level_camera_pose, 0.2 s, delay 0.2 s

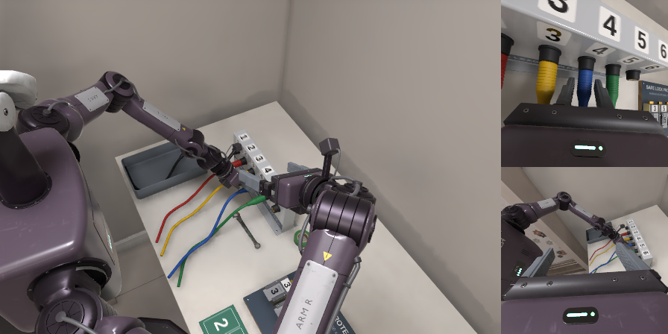R 52 614 497, -56 44 70, 83 33 46, 110. L 22 1149 858, 65 76 -1, 44 -38 -81, 34. Base. Camera 2064, 2 77 64, 100 -2 0
R513653374444544570583533546110 L506787464565576499544462419034 B500500500

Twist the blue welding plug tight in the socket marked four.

L505787465571570489541447426000
